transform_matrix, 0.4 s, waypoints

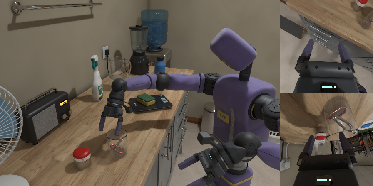R 561 -150 1003, 41 35 -85, -57 82 6, 68. L 449 198 1035, 79 -30 -54, -36 -93 0, 68. Camera 743 546 1475, -38 -83 -40, -91 42 -1
right matrix: -0.711 -0.575 0.405 0.561 -0.462 0.816 0.347 -0.150 -0.530 0.059 -0.846 1.003; gripper: 0.068
left matrix: 0.504 -0.360 0.785 0.449 -0.193 -0.933 -0.304 0.198 0.842 0.002 -0.539 1.035; gripper: 0.068

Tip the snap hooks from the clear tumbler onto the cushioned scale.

right matrix: -0.711 -0.575 0.405 0.562 -0.463 0.816 0.346 -0.145 -0.529 0.059 -0.846 0.994
left matrix: 0.504 -0.360 0.785 0.449 -0.192 -0.933 -0.305 0.198 0.842 0.003 -0.539 1.035
